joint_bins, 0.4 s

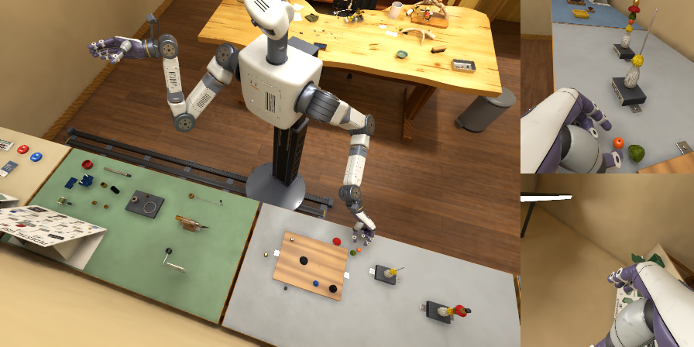R joints 49 15 26 143 -7 -96 81, 451 -447 623, 99 3 11, 2 -100 2, 96, tips 15 -12 123, 21 106 124, 4 106 125, -13 107 122, -28 104 102. L joints -46 19 32 112 -18 -46 133, 243 619 36, 68 24 -69, 34 -94 0, 16, tips 15 -25 124, 15 -69 126, 6 -43 74, -10 -40 66, -22 -39 59. Torso joints 807. Base. Camera 736 475 1186, -38 -32 -87, -61 79 -2

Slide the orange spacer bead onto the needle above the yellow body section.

128 128 127 128 127 128 128 255 128 128 128 128 128 128 128 128 128 128 128 128 128 128 128 129 136 127 120 135 132 125 42 128 128 128 128 128 128 128 128 128 128 128 128 128 128 128 128 128 128 128
